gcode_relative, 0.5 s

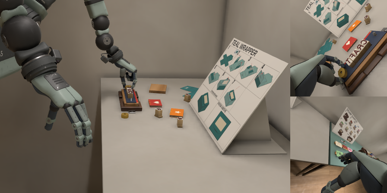R 483 -380 175, 0 0 -100, 94 -34 0, 81, tips 13 -10 103, 18 89 104, 3 90 105, -11 90 102. L 421 379 44, -1 0 -100, -96 -27 1, 6, tips -1 -27 104, 28 -53 105, 5 -37 59, -8 -35 52. Base. Camera 738 -972 461, -17 93 -31, 98 19 4

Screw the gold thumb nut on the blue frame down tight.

T2 G91 G1 X0.0 Y0.0 Z0.0 A0.0 B0.0 C0.0 S8.6
T2 M100 (thumb) 15.3 -2.7 -1.7
T2 M100 (index) -13.6 1.8 -0.6
